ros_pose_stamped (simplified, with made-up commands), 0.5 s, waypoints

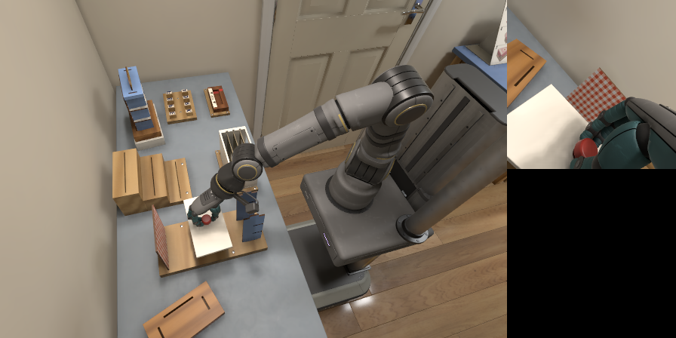R 504 23 150, 0 0 -100, 100 4 0, 19, tips 12 23 105, 18 55 106, 3 55 106. Base. Camera 508 349 810, -20 -55 -81, -96 27 5
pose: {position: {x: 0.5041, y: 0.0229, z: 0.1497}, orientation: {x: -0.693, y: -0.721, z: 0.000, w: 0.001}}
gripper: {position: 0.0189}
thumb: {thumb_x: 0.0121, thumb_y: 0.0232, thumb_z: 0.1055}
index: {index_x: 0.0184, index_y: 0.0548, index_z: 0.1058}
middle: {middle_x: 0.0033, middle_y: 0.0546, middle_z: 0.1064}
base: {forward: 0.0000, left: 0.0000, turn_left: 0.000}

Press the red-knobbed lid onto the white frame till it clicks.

pose: {position: {x: 0.4706, y: -0.1311, z: 0.1775}, orientation: {x: -0.692, y: -0.722, z: 0.001, w: -0.001}}
gripper: {position: 0.0042}
thumb: {thumb_x: 0.0123, thumb_y: 0.0311, thumb_z: 0.1037}
index: {index_x: 0.0179, index_y: 0.0496, index_z: 0.1045}
middle: {middle_x: 0.0039, middle_y: 0.0508, middle_z: 0.1052}
